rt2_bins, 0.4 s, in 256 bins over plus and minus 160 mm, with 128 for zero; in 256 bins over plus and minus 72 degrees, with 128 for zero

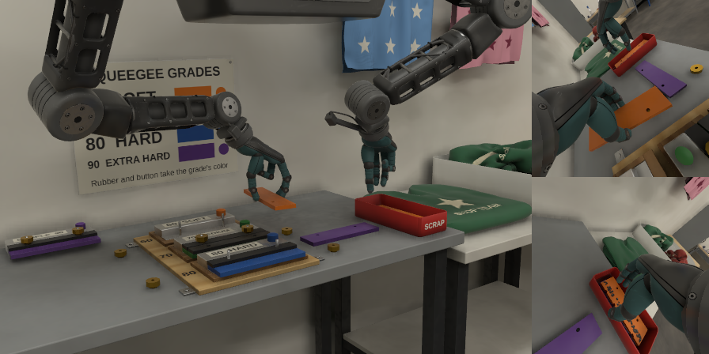R 116 -349 946, 0 0 -100, 45 -89 0, 54, tips 15 12 125, 24 82 126, 7 82 126, -10 40 66. L 245 -137 934, 1 1 -100, 19 98 1, 45, tips 15 -17 124, 24 -77 125, 6 -77 125, -10 -42 56. Base. Camera -773 578 1236, 80 -56 -21, -58 -82 -3

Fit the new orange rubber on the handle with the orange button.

0 161 189 128 128 128 186 110 128 128 128 128 128 128 128 128 128 128 128 128 138 190 126 128 128 54 174 128 128 128 128 128 128 128 128 128 128 128 128 128 128 128
